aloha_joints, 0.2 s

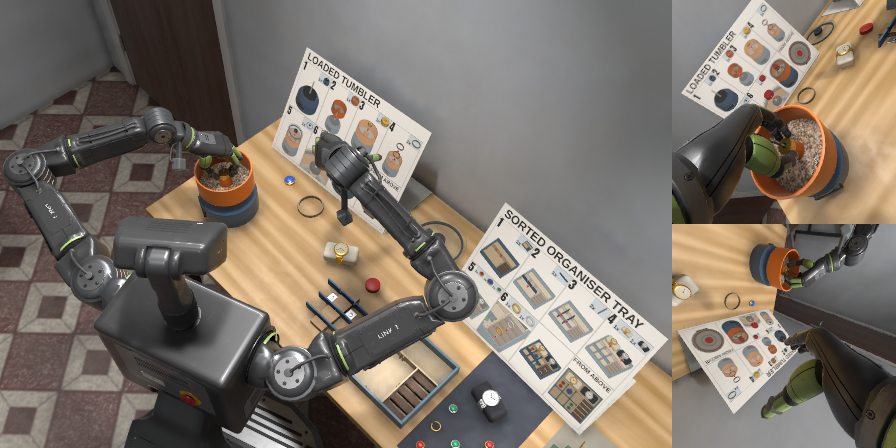R joints 114 43 -73 109 88 -74 -46, 496 -113 359, 82 -17 -55, -1 95 -31, 96, tips 15 -12 123, 21 106 124, 4 106 125, -13 107 122, -28 104 102. L joints 107 66 -99 110 100 -54 -4, 475 224 143, 4 -3 -100, -69 73 -5, 23, tips 20 -30 123, 24 -67 124, 5 -69 125, -10 -40 60, -21 -40 54. Torso joints 318. Base. Camera -410 -534 1522, 51 26 -82, 44 -90 -1
[1.860, 1.159, -1.733, 1.922, 1.750, -0.934, -0.071, 0.24, 0.020, -0.030, 0.123, 0.024, -0.067, 0.124, 0.005, -0.069, 0.125, -0.010, -0.040, 0.060, -0.021, -0.040, 0.054, 1.991, 0.758, -1.270, 1.898, 1.534, -1.293, -0.797, 1.00, 0.015, -0.012, 0.123, 0.021, 0.106, 0.124, 0.004, 0.106, 0.125, -0.013, 0.107, 0.122, -0.028, 0.104, 0.102, 0.318, 0.000, 0.000, 0.000]

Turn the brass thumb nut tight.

[1.928, 1.163, -1.805, 1.982, 1.620, -0.910, 0.166, 0.21, 0.015, -0.030, 0.125, 0.024, -0.060, 0.126, 0.006, -0.070, 0.126, -0.010, -0.040, 0.066, -0.021, -0.039, 0.060, 1.991, 0.756, -1.270, 1.896, 1.535, -1.293, -0.798, 1.00, 0.015, -0.012, 0.123, 0.021, 0.106, 0.124, 0.004, 0.106, 0.125, -0.013, 0.107, 0.122, -0.028, 0.104, 0.102, 0.318, 0.000, 0.000, 0.000]
